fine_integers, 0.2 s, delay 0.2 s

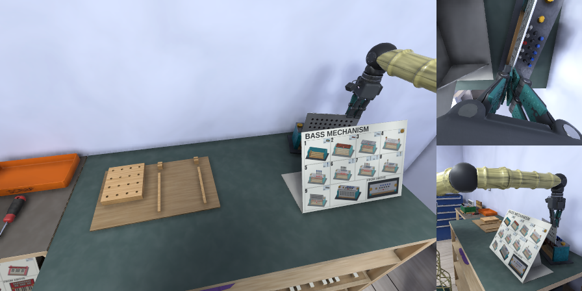R 826 -641 225, 0 -1 -100, 97 -23 0, 3. Base. Head -5 41. Camera 135 -9 693, 75 -7 -65, -9 -100 0
82555,-64055,22492,24585,19481,-86,276,0,0,0,-908,7122

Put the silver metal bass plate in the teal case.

82668,-64149,21606,24546,19450,16,0,-4,2,1,-915,7121
